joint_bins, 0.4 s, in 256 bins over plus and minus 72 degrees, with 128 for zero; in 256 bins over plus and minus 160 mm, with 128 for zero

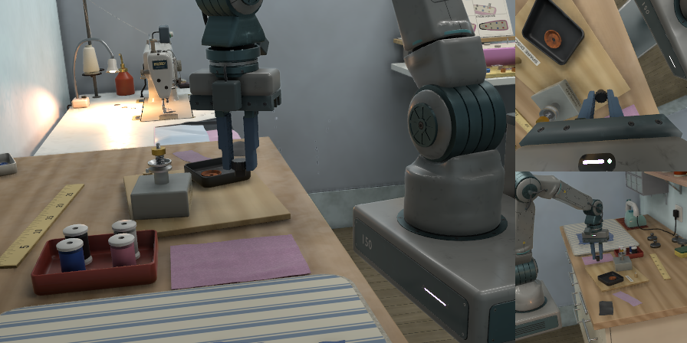R joints 85 21 99 127 -25 60 -28, 397 2 76, 0 -1 -100, -83 56 0, 22. Torso joints 442. Camera 609 788 310, -28 -91 -30, -95 30 -5

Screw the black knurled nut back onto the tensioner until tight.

127 138 137 113 123 149 104 39 128
